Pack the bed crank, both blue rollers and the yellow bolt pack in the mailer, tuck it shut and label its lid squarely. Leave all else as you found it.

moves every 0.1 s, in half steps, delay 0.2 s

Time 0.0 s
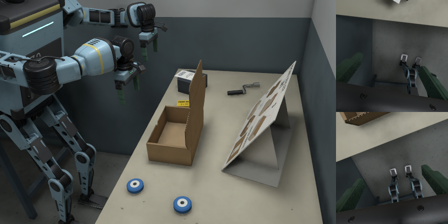C534 R450652512501600500463500407110e394596458 L468647601501600500462500408110e423615660

hold
R495494488
R490486469
R483476446
R476466426
R471460414
R470460409
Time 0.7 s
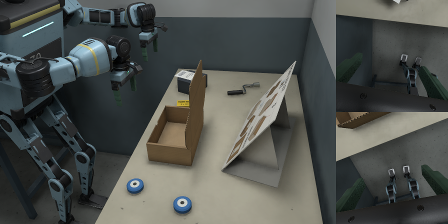C534 R447648504501600500463500407110e392595452 L468647601501600500462500408110e423615660

R470460409
R470458409
R470458409
R470458409
R470460409501500503500
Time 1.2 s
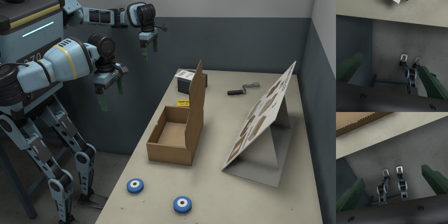C534 R439637479501600500463500407110e379589433 L468647601501600500462500408110e423615660

R470460409
R470458409
R470460411
R474466425
R480474442
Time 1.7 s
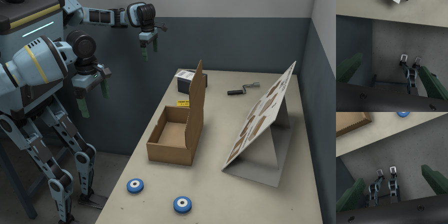C534 R431626455500600500463500407110e364585420 L468647601501600500462500408110e423615660

R489484463
hold
R499498497
hold
hold
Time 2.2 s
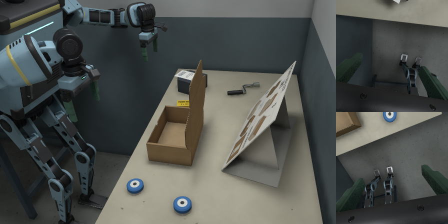C534 R427621444500600500463500407110e357583416 L468647601501600500462500408110e423615660

R500512500499500502500 L500510500
R502528501501500503500e511540497 L500524500501500503500e503526499
R502534501e514562492 L499532502e506542497
R500524500500500500500e511556493 L498522499500500500500e507538500
R500492500e504520498 L503496499
Re500504500 L500494500499500497500
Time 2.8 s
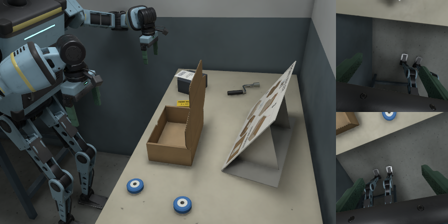C534 R427627444498600501463500407110e358590415 L467653601499600500462500408110e423620660

R499500502
R500510500 L500510500
R501508498e501512498 L502508501e503510499
R500510500e504516498 L500510500e503514499
R500510500e504516498 L498508499e503512499
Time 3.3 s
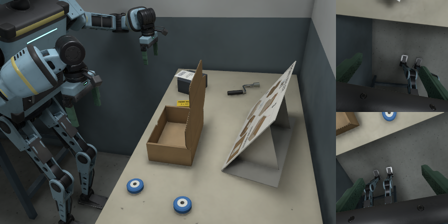C534 R427626444500600500462500407110e359593415 L468652601501600500462500408110e424621660

R500504500e503512499 L500504500e502508501
R500510500e503516499 L500510500e502510501
R500510500e504516498 L500510500e503512499
R500508500e503514499 L500510500e502512501
R500508500e503514499 L499510502e502510501
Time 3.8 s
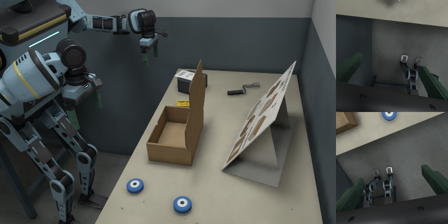C534 R427628444499600500462500407110e360597414 L468655601501600500462500408110e424625660

R500506500e503512499 L502506501e502508501
R500506500e503512499 L500506500e501508498
R500504500e501508498 L500504500e501506498
R500504500e498506499 L500504500
Re500504500
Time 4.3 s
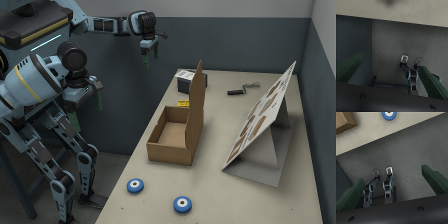C534 R427630444500600500462500407110e360601414 L468657601501600500462500408110e425627660

hold
hold
L500500500
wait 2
L519502495498508499500e510496494
L539506488497516498500e519488488
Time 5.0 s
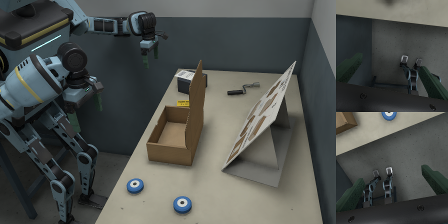C534 R427631444500600500462500407110e361602414 L468657601501600500462500408110e425628660

L562510480495524497500e530478480
L578510476495530497500e537474473
L586512475493534496500e539490460
L591512474494536494500e538502450
L587514476494534494500
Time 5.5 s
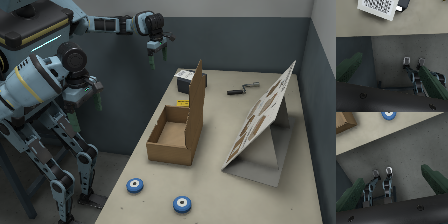C534 R427631444500600500462500407110e361602414 L480659598502600497447498415110e431624656

L584512479494532494500
L566510485496526495500
L545508489496518495500
L522504494498510496500
L508502498
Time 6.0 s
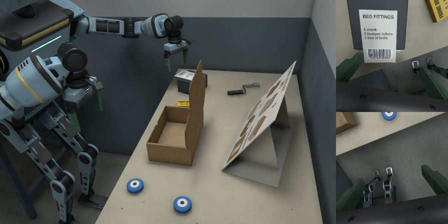C534 R427631444500600500462500407110e361602414 L502662593504600491425497434110e440624642

hold
L500500500500500500500
hold
B507501499
B518502496
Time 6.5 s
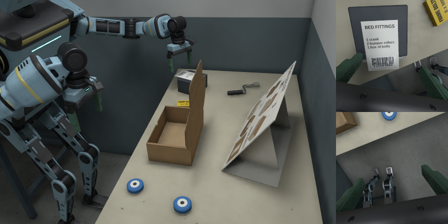C534 R427631444500600500462500407110e361602414 L505663592504599490422497438110e441624640

R505502499500500500500 B531502494
B543503492
B553504490
B559505488
B562505488
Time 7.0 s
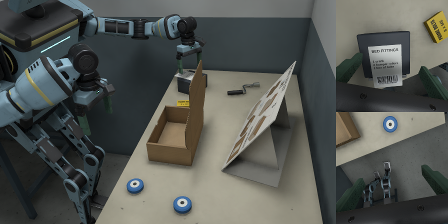C534 R439631437500600500461500408110e370602410 L520662584505599490420497440110e454624635

B563505487
B562505488
B557505489
B550504490
B540503492
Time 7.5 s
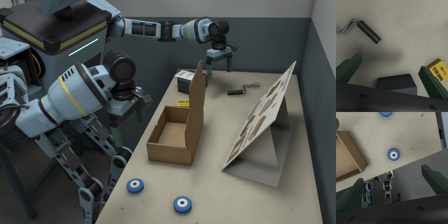C534 R466631422500600500456500410110e395602398 L553663565504599490418497443110e489624619

B528502494
B515501497
hold
hold
hold
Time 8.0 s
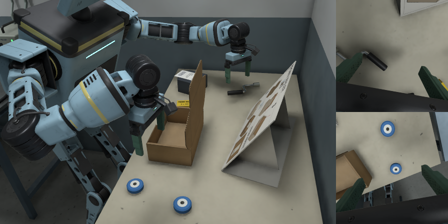C534 R479631414499600500454500411110e409602390 L569663554503599490416497445110e509624609

hold
hold
hold
hold
L509508512498508499460
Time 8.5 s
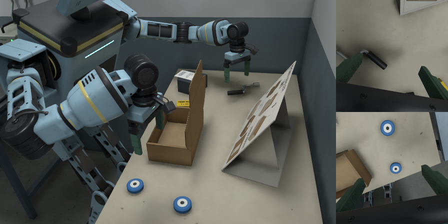C534 R478631414500600500454500411110e409602390 L569663555504599490416497445110e509624609

L519518527497516498460
L529530542496526500460
L536534550494532499460
L539536552492536498500
L539536552491538495500
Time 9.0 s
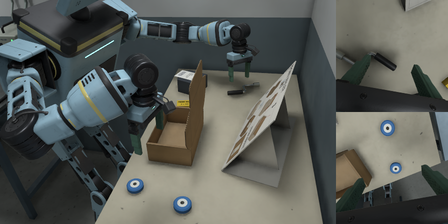C534 R478631414500600500454500411110e409602390 L573667562502599487409497458073e508624610

L536536550492538493500
L531532546494534494500
L524526535496528495500
L517518523498520496500
L508510514499512497500
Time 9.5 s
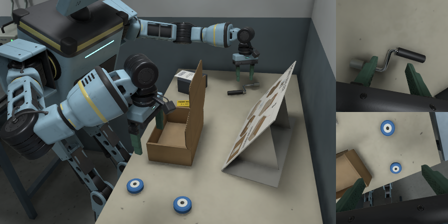C534 R478631414500600500454500411110e409602390 L583677575500598480401498490055e509624610

hold
hold
L498520499500504500500
L497538498500508500500
L497548498500508500500
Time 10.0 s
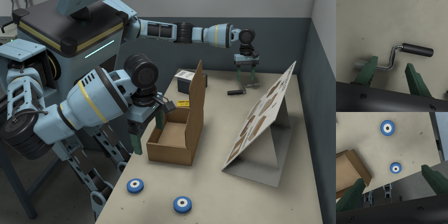C534 R478631414500600500454500411110e409602390 L584679578500598479400500498055e509624608

L499546497
L499538497
L499526497
L499514497
hold
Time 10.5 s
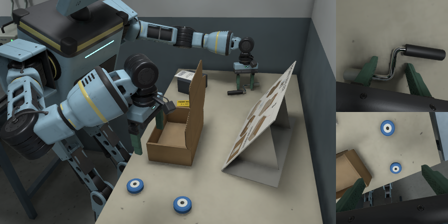C534 R478631414500600500454500411110e409602390 L583690577499598479400500503055e509628605

L500500500
hold
L500500500500502500460
L500500500500502500460
L500500500500500500460
L500500500500500500467
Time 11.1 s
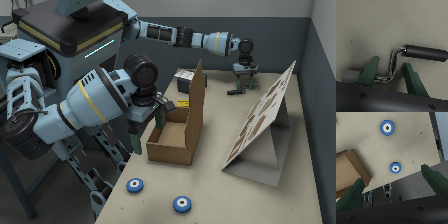C534 R478631414500600500454500411110e409602390 L583691577499598479400500503040e509629605

hold
hold
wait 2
R493518505500492500470e489498496 L501474503
R485538510500484500500e475496490 L497446505500498500500
R474558513500474500500e466496487 L481420501502494501500
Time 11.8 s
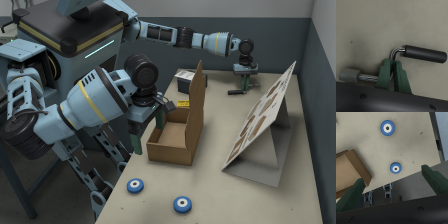C534 R478631414500600500454500411110e409602390 L584691577499598479400500503009e509629605

R468574516503468499500e463510488 L460410493503490502500
R464584518503464499500e464526491 L440412484505484503500
R463588520503462499500 L423424474507480504500
R461590519500464500500 L413438466509478505500e479482548
R459592518498464499500 L412444461509476505500e484482535
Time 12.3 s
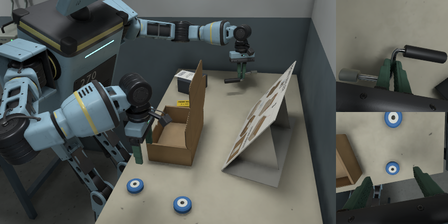C534 R471647418500600501478501402080e401604387 L576671575501598482400500495009e506624617

R460590514498464499500 L410452453507476504500e490488522
R463584511500466500500 L412456445508476502500
R470570508500472500500 L413464438506474501500
R478550506500480500500 L416468433504474500500
R489526503500490500500 L415474430504476500500e518494476
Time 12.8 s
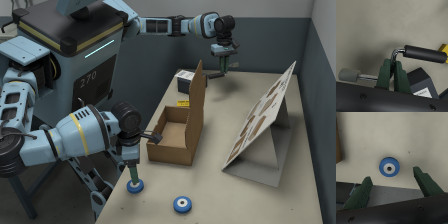C534 R461671422500600500511500401080e392613387 L553657564502599489404499474009e502620625

L417476427504476500500e525482468
L419478424503476499500e530476460
L420484419503476499500e534472448
R500500500500500500500 L423492417504474498500e537466443
L427494414500472496500e536470429
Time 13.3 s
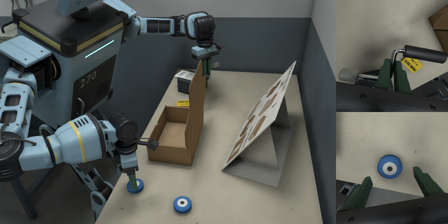C534 R458678423500600500521500402080e390616387 L531650545505600494412501452009e507618618

L434504411499470495500e534478418
L440514408498468496500e529490406
R500500500 L450526407496464495500e522492402
L458536404494462494500e513502401
L465542404492462493500e504518401
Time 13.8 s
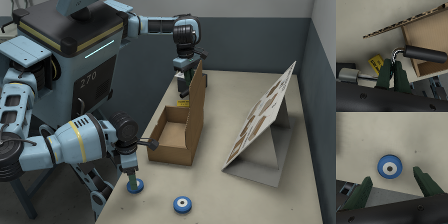C534 R458678423500600500521500402080e390616387 L512651521509600497429505430009e516612597

L465544404491464495500e497530401
L467544405490464494500
L470540409491464492500
L473534422491470495500
L478526441493476496500
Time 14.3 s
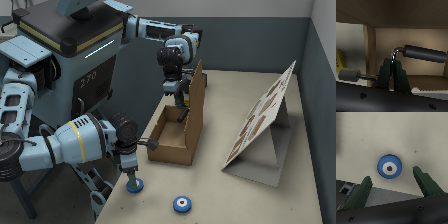C534 R458678423500600500521500402080e390616387 L502662495516599496457503410009e517617570

L488514468
L496504491498496499500
hold
hold
R499528502 L500528500
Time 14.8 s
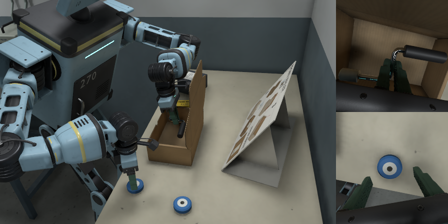C534 R458678423500600500521500402080e390616387 L497668482520598495474500404009e513621557

R500554504 L498560499
R500558504 L500578500e490534506
R500542500 L500576500e490530506
R500524500 L499566502e490528506
L497548501e491522504
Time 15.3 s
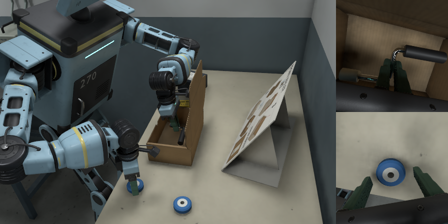C534 R458687424500600500521500402080e391620388 L497679482520598495474500404009e511626558

L500524500
hold
hold
hold
hold
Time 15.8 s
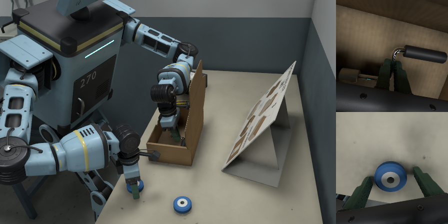C534 R458690424500600500521500402080e391621388 L497690483520598495474500404009e509631559

R498500499500500500460 L500498500500500500540
R498500499500500500460 L500500500500500500540
R500500500500500500460 L500500500500500500540
R500500500500500500460 L500500500500500500540
R500500500500500500490 L500500500500500500528
R500500500500500500490
